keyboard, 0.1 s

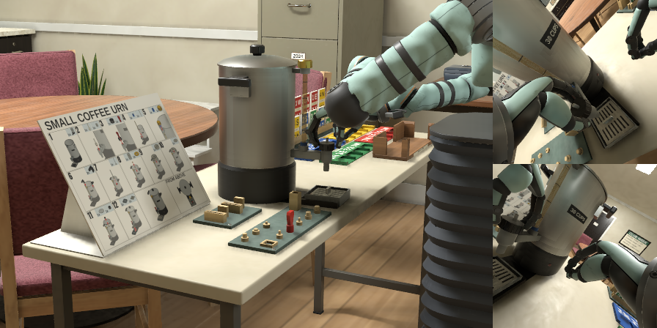R 244 416 1965, -52 84 -14, -84 -47 26, 0, tips 11 37 105, 21 40 102, 2 41 103. L 197 400 1835, 1 100 0, 92 -1 -39, 42, tips 12 -12 105, 20 -66 105, 5 -67 105. Base. Camera 548, 0 24 97, 100 0 0

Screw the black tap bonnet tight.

L> a1 r1 q12 x10
